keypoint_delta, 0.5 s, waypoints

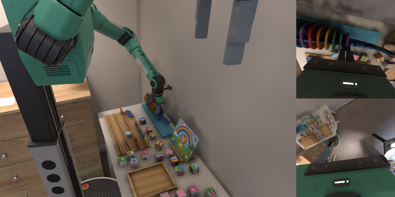R 96 89 308, 0 100 0, 11 0 -99, 110. L 48 779 1138, 0 100 0, 35 0 -94, 5. Base. Camera 889, -1 52 86, 100 2 0

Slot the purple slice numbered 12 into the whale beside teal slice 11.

R500500500 L500507500498501504501501496 B500500500
